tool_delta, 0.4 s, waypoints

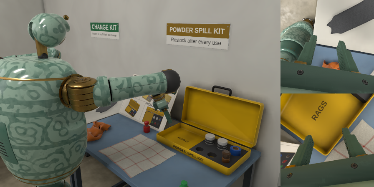R 143 509 1121, 41 91 -2, 2 -3 -100, 56. L -529 417 1405, 0 100 0, 75 0 66, 40. Base. Camera 653, 0 31 95, 100 2 0

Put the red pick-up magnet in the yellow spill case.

R386389465514494474500 L500500500 B500500500
